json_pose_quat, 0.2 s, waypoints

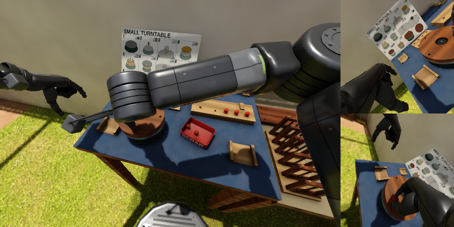R 380 162 131, 0 0 -100, 83 56 0, 2, tips 15 36 124, 16 61 125, 7 45 62, -10 43 56, -22 42 51. L 442 398 152, 0 0 -100, -96 30 0, 56, tips 15 2 124, 15 -95 125, 6 -44 74, -10 -40 66, -21 -39 60. Base. Head 6 40. Camera 154 12 466, 65 7 -76, 10 -100 -1
{"right": {"position": [0.380, 0.162, 0.131], "rotation": [0.000, 0.467, 0.884, 0.002], "gripper": 0.002, "thumb": [0.015, 0.036, 0.124], "index": [0.016, 0.061, 0.125], "middle": [0.007, 0.045, 0.062], "ring": [-0.010, 0.043, 0.056], "little": [-0.022, 0.042, 0.051]}, "left": {"position": [0.442, 0.398, 0.152], "rotation": [0.000, -0.593, 0.805, 0.000], "gripper": 0.056, "thumb": [0.015, 0.002, 0.124], "index": [0.015, -0.095, 0.125], "middle": [0.006, -0.044, 0.074], "ring": [-0.010, -0.040, 0.066], "little": [-0.021, -0.039, 0.060]}, "base": [0.000, 0.000, 0.000], "head": [0.099, 0.702]}

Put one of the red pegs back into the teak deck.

{"right": {"position": [0.381, 0.162, 0.121], "gripper": 0.000, "thumb": [0.019, 0.068, 0.108], "index": [0.022, 0.028, 0.108], "ring": [-0.010, 0.044, 0.056], "little": [-0.022, 0.042, 0.050]}, "left": {"little": [-0.022, -0.039, 0.059]}}
